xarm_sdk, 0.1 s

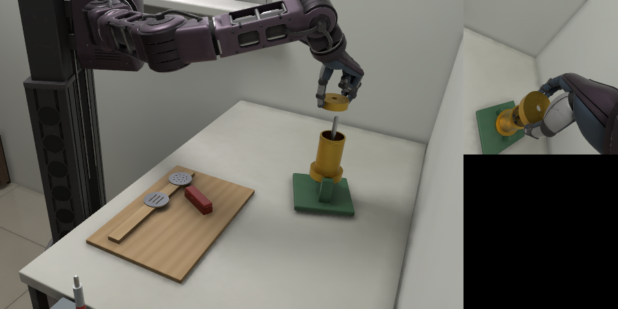R 572 -375 241, -1 0 -100, 86 50 -1, 54, tips 12 7 104, 20 73 105, 5 73 105, -8 36 48, -18 35 43. Base. Camera 335 -1200 569, 4 87 -49, 100 -1 6
arm.set_servo_cartesian([571.6, -375.1, 240.8, -179.7, -0.3, 120.3])
arm.set_gripper_position(568)
arm.move_thumb(12.2, 6.8, 104.5)
arm.move_index(19.8, 73.1, 105.3)
arm.move_middle(5.1, 73.4, 104.9)
arm.move_ring(-8.1, 35.8, 47.5)
arm.move_little(-18.3, 34.8, 42.9)
base.move(0.0, 0.0, 0.0)

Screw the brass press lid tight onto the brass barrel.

arm.set_servo_cartesian([584.8, -376.7, 228.7, -179.9, 0.0, 123.8])
arm.set_gripper_position(413)
arm.move_thumb(13.4, 21.4, 103.3)
arm.move_index(19.1, 65.3, 105.3)
arm.move_middle(5.1, 66.5, 104.0)
arm.move_ring(-8.2, 35.1, 48.0)
arm.move_little(-18.0, 34.8, 42.9)
base.move(0.1, 0.0, 0.0)
